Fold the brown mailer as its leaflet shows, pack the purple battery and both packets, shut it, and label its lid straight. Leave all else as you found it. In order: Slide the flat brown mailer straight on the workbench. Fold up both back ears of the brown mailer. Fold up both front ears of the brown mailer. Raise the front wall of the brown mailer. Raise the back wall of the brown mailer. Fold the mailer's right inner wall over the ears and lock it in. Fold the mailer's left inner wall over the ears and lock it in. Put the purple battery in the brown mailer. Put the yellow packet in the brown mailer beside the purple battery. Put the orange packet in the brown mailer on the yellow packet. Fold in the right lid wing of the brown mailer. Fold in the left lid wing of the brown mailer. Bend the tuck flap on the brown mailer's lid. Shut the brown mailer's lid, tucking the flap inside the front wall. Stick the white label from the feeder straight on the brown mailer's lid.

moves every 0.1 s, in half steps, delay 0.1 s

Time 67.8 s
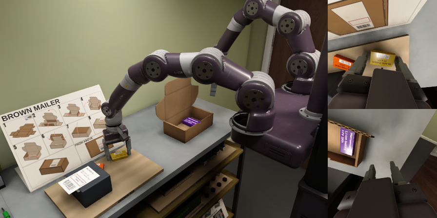C527 R561635560492600502524500597044e597524527 L447663465500600500592500538081e494559447

hold
hold
L502496498500500500496
hold
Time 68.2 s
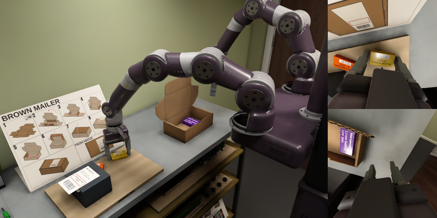C527 R561635560492600502524500597044e597524527 L447663465500600500592500538073e495558447

L502498500500500500496
L504498500
L504498500500500500496
hold
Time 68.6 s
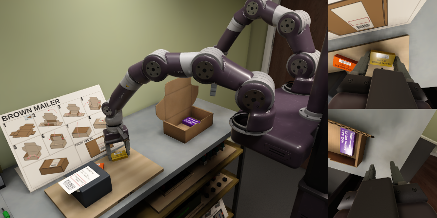C527 R561636560492600502524500597044e597524527 L447663466500600500592500538066e495558447

L502498498500500500496
hold
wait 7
L502466498
L502430498
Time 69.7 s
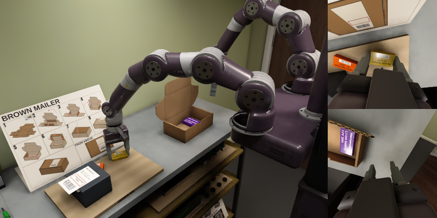C527 R561636560492600502524500597044e597524527 L447661465500600500592500538065e495556447

L502402500500498500500
L508396503
L535410514500492500500
L564436527500486498500
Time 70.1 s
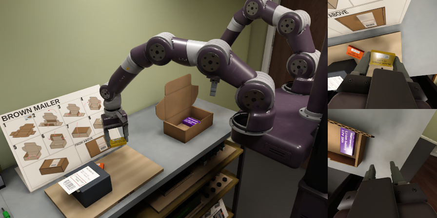C527 R561635560492600502525500597044e597524527 L449641467499600500591501541065e500541446

L587466535500484498500
L598488540500484498500
L602498543500482500500
L602500541500482498500
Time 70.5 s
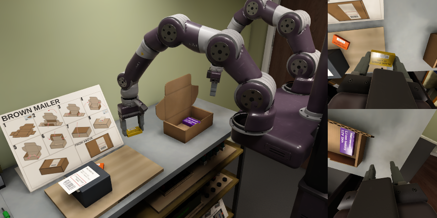C527 R561636560492600502525500597044e597524527 L468637475499600500585501552065e511530451

L602500541500484498500
L602500545500484498500
L597502552500484498500
L590504561500484500500
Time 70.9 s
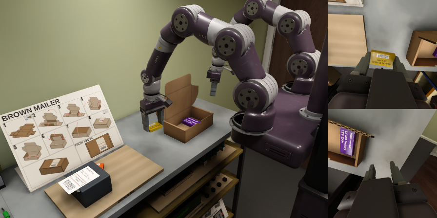C527 R561635560492600502524500597044e597524527 L489638485499600500579501562065e522525458

L581504573500482500500
L572504582502484498500
L568504585502488498500
L568506585502492498500
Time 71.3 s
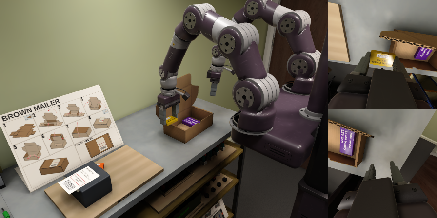C527 R561636560492600502524500597044e597524527 L505639501499600499571501570065e530527468

L566514585
L562526579
L545556555502500500500
L523584530
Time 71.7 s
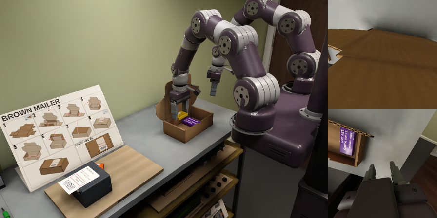C527 R562636560492600502524500597044e597524527 L517646517500600499570501571065e537535478

L509594511
L502584502502500500500
L500564498
L500544498
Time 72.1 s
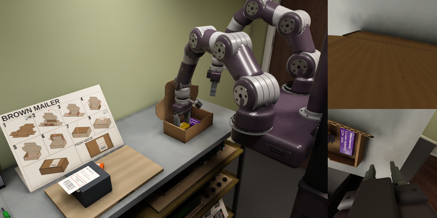C527 R561636560492600502524500597044e597524527 L518664519500600499570500572065e535549484

L502522498
hold
L502502496
hold
L500498498
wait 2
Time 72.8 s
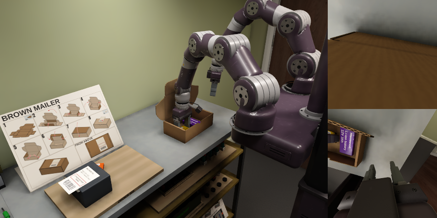C527 R562636560492600502524500597044e597524527 L518666519500600500570500571065e535551484

hold
L500498498500500500511
hold
L500496498
L502470498
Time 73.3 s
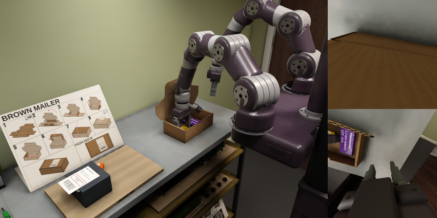C527 R562636560492600502524500597044e597524527 L518666519500600500570500571076e535551484

L502434498
L500408496
L497398492
L483408474
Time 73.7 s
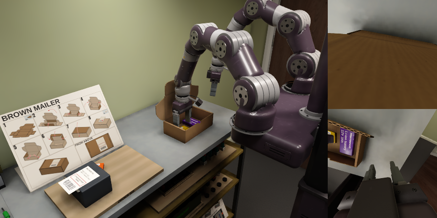C527 R562636560492600502524500597044e597524527 L518652519500600500570500571076e537537479

L465426452
L449454430
L440478418
L435492411498508500500
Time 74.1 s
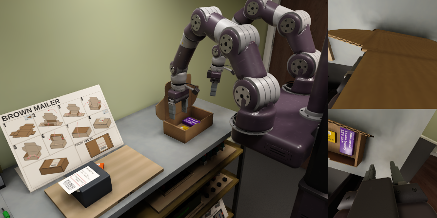C527 R562636560492600502524500597044e597524527 L510639508500600500570500571076e532527469

L435496411498516500503
L432496415500520500500
L428498418500522500500
L421498426498524502500
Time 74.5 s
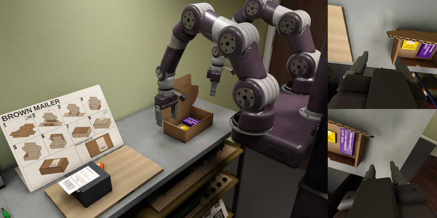C527 R562636560492600502524500597044e597524527 L495638490500600501578499563079e524525459

L414498433498524502500
L412498439500524502500
L409498443500524502503
L407498444500522502500
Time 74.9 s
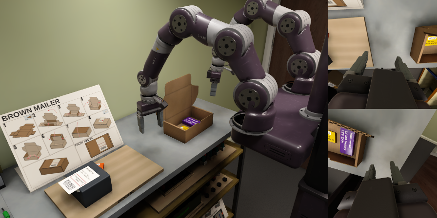C527 R561636560492600502524500597044e597524527 L477638476500600501588500548079e514528451

L405498444500522502500
L405498444498524502500
L407498444498524502500
L407498444500524502500
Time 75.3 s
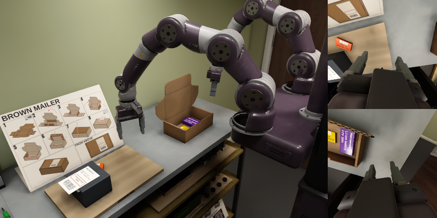C527 R561635560492600502524500597044e597524527 L457638464500600500595500533082e503535444

L407498444500522502500
L407500444502522504500
L407502446501524508500
L422516454501518512500
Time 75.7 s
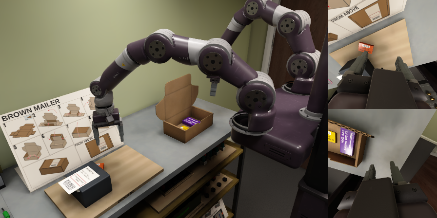C527 R561635560492600502524500597044e597524527 L437638453500600501599500516082e494546437

L441532464501510512500
L466540478
L489536493500500502500
L500524498
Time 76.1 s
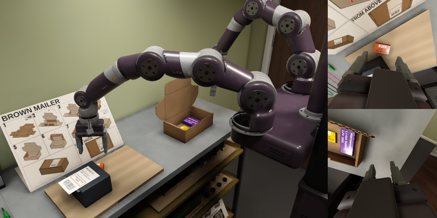C527 R561635560492600502524500597044e597524527 L427644447494600501599505510082e490556434

hold
hold
L502496500500500500500
hold
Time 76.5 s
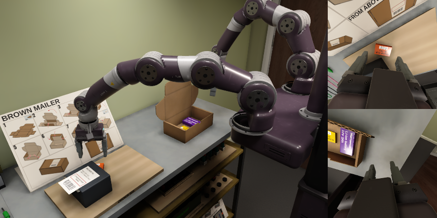C527 R561635560492600502524500597044e597524527 L426647446494600501599505510082e490557434

hold
hold
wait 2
L504496500
hold
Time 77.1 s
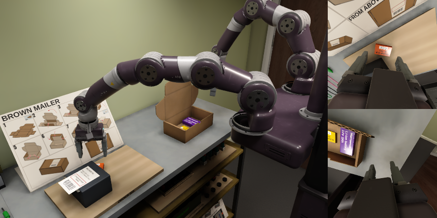C527 R561635560492600502524500597044e597524527 L426647447495600501599505510082e490557434

hold
L502522498498502498496
L502546496
L502560496500500498500
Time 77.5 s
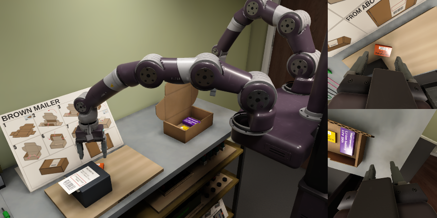C527 R561635560492600502524500597044e597524527 L427652446496600500600504509078e489562435

L502556498
L504546498
L504532500
L504516500
